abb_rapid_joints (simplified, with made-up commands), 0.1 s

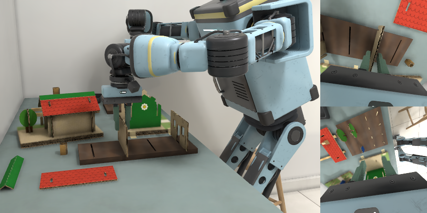R joints 106 56 -72 127 94 -103 -14, 392 -241 185, -1 -1 -100, -100 9 1, 47. L joints 103 40 -85 91 81 -87 -39, 543 223 71, 0 0 -100, 100 1 0, 20. Torso joints 430. Base. Camera 695 1144 361, -27 -93 -24, -96 28 1
T_ROB_R: MoveAbsJ [106.4,55.9,-72.0,126.6,94.0,-102.6,-14.2], v10, fine, tool0;
T_ROB_R: g_MoveTo 46.5;
T_ROB_L: MoveAbsJ [102.9,40.0,-85.4,91.0,81.5,-87.3,-38.6], v10, fine, tool0;
T_ROB_L: g_MoveTo 20.0;
Set_torso [429.6];
Set_base [0.0,0.0,0.0];

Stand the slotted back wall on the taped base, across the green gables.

T_ROB_R: MoveAbsJ [106.2,57.4,-71.6,127.0,94.2,-102.7,-18.5], v60, fine, tool0;
Set_base [-0.1,0.1,0.0];
